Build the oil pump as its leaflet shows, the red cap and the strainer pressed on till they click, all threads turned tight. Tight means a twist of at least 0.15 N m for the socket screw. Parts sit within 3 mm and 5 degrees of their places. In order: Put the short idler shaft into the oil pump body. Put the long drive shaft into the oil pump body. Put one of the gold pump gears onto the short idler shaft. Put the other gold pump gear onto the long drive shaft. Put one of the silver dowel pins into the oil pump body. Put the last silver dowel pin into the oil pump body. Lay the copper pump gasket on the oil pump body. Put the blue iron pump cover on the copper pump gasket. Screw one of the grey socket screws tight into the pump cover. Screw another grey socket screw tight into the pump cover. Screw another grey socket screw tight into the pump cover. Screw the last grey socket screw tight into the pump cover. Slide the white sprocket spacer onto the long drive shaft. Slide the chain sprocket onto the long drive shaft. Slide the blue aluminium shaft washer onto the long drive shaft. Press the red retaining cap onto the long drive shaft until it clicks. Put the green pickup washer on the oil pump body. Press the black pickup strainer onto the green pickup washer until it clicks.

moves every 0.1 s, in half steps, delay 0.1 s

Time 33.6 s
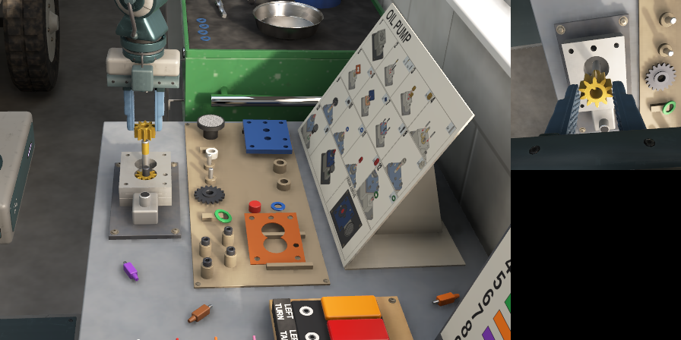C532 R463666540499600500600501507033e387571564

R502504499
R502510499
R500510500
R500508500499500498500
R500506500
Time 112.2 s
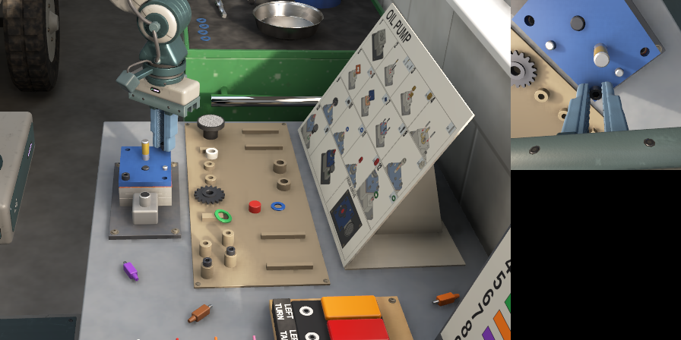C532 R470679548499600500419499559012e398573565

R500500500500614500500
R500500500500574500500
hold
hold
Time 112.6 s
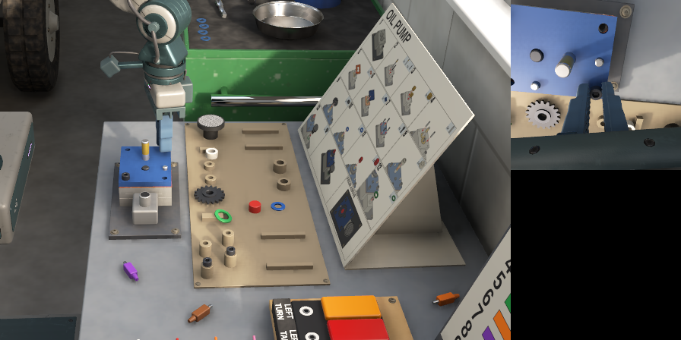C532 R470679548499600500472500596012e398573567

R500500500500500500500
hold
R500500500500502500510
R500500500500500500505
R500500500500492500500
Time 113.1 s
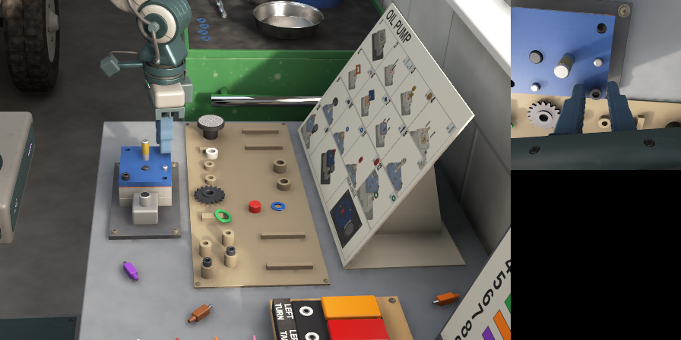C532 R470679548499600500473500596022e398573567

R502500499500450500500
R502500499500406500500
R500500500500382500500
R500500500500378500500
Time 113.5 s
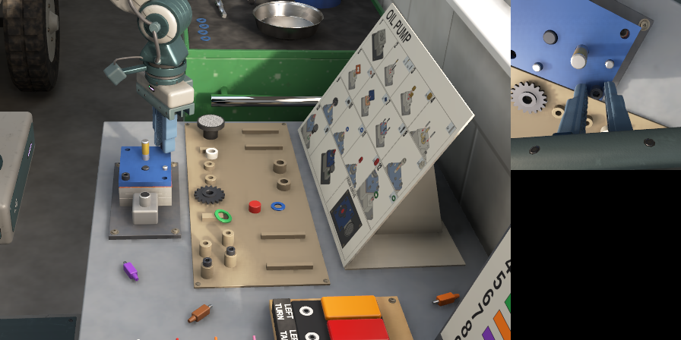C532 R470679548499600500433499574017e398573566

R501500502500378500500
R501500502500378500500
R498500501500378500500
R497500499500378500500
